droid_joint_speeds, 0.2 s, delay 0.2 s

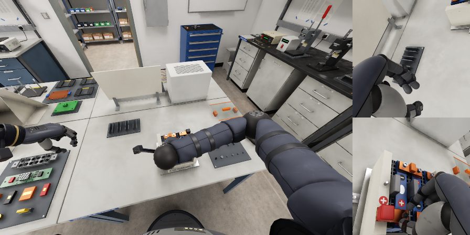R joints 70 13 -101 119 33 -105 118, 400 10 130, 1 0 -100, 97 -22 1, 8, tips 16 30 124, 15 60 126, 7 45 64, -10 43 57, -22 41 52. L joints 110 104 -112 121 97 -56 -21, 392 400 243, -1 0 -100, -82 57 0, 19, tips 15 -30 124, 24 -64 125, 7 -64 125, -10 -40 66, -22 -39 60. Torso joints 865. Base. Camera 129 -4 675, 67 -4 -74, -5 -100 0

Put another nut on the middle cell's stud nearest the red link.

[0.12, 0.34, -0.02, 0.27, 0.06, 0.05, 0.01, 0.91, 0.000, 0.000, 0.000, 0.000, 0.000, 0.000, -0.005, -0.005, 0.019, 0.000, -0.006, -0.001, 0.000, 0.000, 0.000, 0.00, 0.00, 0.00, 0.00, 0.00, 0.00, 0.00, 0.80, 0.000, 0.000, 0.000, 0.000, 0.000, 0.000, 0.000, 0.000, 0.000, 0.000, 0.000, 0.000, 0.000, 0.000, 0.000, -0.001, 0.000, 0.000, 0.00]
